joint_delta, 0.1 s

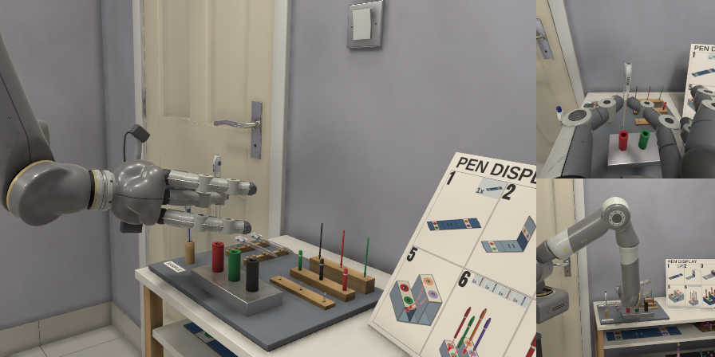R joints 68 52 22 125 69 77 -107, 560 -137 937, 83 55 -13, 55 -83 0, 5, tips 0 -16 176, 30 110 168, 0 13 178, -30 110 168. Torso joints 751. Base. Camera 648 -931 1118, 1 98 -19, 100 0 3

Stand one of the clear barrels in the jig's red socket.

R498506498496500498498495t500504499i500500500m500493497r500500500 B500500500
